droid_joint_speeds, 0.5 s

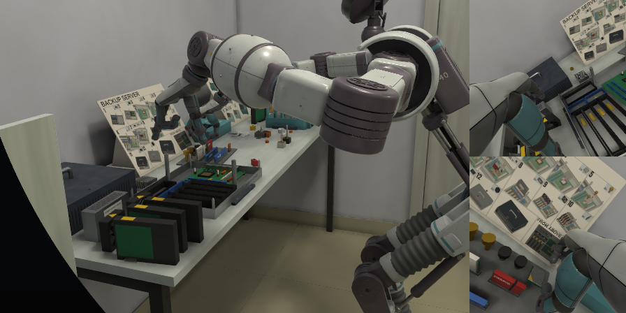R joints 113 48 -88 100 52 -61 55, 845 -183 825, 2 0 -100, 99 11 2, 28, tips 24 25 133, 25 92 135, 8 55 93. L joints 134 94 -87 126 77 -70 35, 590 459 1014, 0 -1 -100, -100 1 0, 85, tips 21 14 152, 22 -130 152, 9 -54 93. Torso joints 338. Base. Camera -33 1528 1325, 38 -88 -29, -92 -39 -4

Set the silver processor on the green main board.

[-0.04, -0.01, -0.06, -0.03, -0.07, 0.07, 0.05, 0.76, 0.000, 0.000, 0.000, 0.000, 0.000, 0.000, 0.000, 0.000, 0.000, 0.01, 0.00, 0.01, 0.00, 0.01, -0.01, 0.00, 0.28, 0.000, 0.000, 0.000, 0.000, 0.000, 0.000, 0.000, 0.000, 0.000, -0.004, 0.000, 0.000, 0.000]
